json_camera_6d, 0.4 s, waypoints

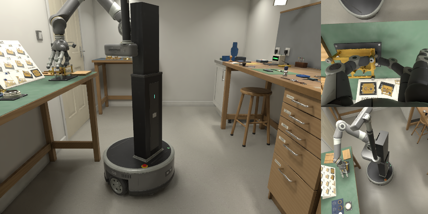R -663 -277 1419, 0 96 29, -9 29 -95, 21, tips 0 -25 159, 30 122 160, 0 19 160, -30 122 160. Base. Camera 1130, 0 -96 -30
{"arm": {"position": [-0.663, -0.277, 1.419], "rotation": [0.996, 0.032, -0.088, -0.094, 0.292, -0.952], "gripper": 0.021, "thumb": [0.000, -0.025, 0.159], "index": [0.030, 0.122, 0.160], "middle": [0.000, 0.019, 0.160], "ring": [-0.030, 0.122, 0.160]}, "base": [0.000, 0.000, 0.000]}

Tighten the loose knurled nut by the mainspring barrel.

{"arm": {"position": [-0.674, -0.283, 1.439], "rotation": [0.996, 0.030, -0.087, -0.092, 0.282, -0.955], "gripper": 0.018, "thumb": [0.000, -0.022, 0.158], "index": [0.030, 0.126, 0.156], "middle": [0.000, 0.020, 0.160], "ring": [-0.030, 0.125, 0.157]}, "base": [0.000, 0.000, 0.001]}
